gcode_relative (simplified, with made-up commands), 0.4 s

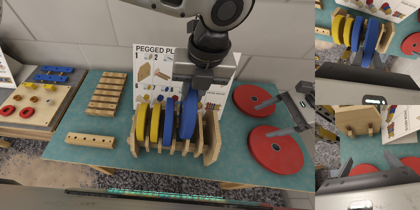R 355 -344 169, 0 55 -84, 100 8 4, 91. L 333 -67 306, 0 0 -100, -4 -100 0, 26. Base. Head 4 56. Camera 111 5 588, 56 4 -83, 7 -100 0

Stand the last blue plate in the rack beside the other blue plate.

T1 G91 G1 X8.8 Y-51.7 Z-54.8 A-15.8 B-1.2 C3.0 S95.4
T2 G91 G1 X-0.3 Y0.5 Z-0.3 A0.0 B0.0 C0.0 S0.0
